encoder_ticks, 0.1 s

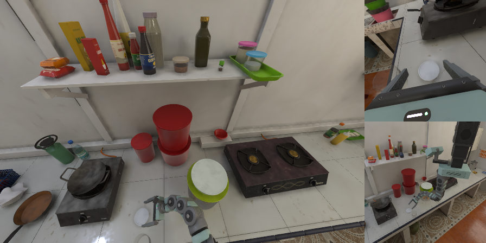R joints 28 1 9 21 -111 26 -84, 556 -41 100, 54 57 -61, 72 -69 0, 109. Torso joints 389. Base. Camera 273 -64 1042, 47 -56 -68, -77 -64 0
2372,2056,2148,2288,790,2342,1089,109,389,0,0,2048

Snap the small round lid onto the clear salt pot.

2360,2058,2144,2281,787,2337,1076,109,389,0,0,2048
